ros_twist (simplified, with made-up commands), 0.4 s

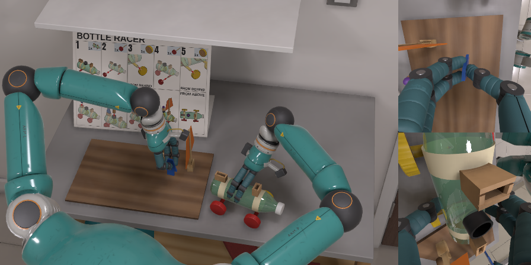R 481 -109 64, -42 28 -86, -90 2 44, 53, tips 0 -37 145, 12 33 146, -12 33 147. L 447 79 128, 11 -16 -98, -98 -16 -8, 0, tips 0 8 144, 12 -6 146, -12 -6 146. Camera -494 -503 1362, 62 32 -71, 43 -90 -3

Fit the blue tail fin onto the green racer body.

right_twist: {linear: {x: 0.000, y: 0.000, z: 0.000}, angular: {x: 0.00, y: 0.00, z: 0.00}}
right_gripper: {position: 0.038}
right_thumb: {thumb_x: 0.000, thumb_y: 0.000, thumb_z: 0.000}
right_index: {index_x: 0.000, index_y: 0.000, index_z: 0.000}
right_middle: {middle_x: 0.000, middle_y: 0.000, middle_z: 0.000}
left_twist: {linear: {x: 0.015, y: -0.220, z: 0.099}, angular: {x: 0.01, y: -0.01, z: -0.28}}
left_gripper: {position: 0.000}
left_thumb: {thumb_x: 0.000, thumb_y: 0.000, thumb_z: 0.000}
left_index: {index_x: 0.000, index_y: 0.000, index_z: 0.000}
left_middle: {middle_x: 0.000, middle_y: 0.000, middle_z: 0.000}
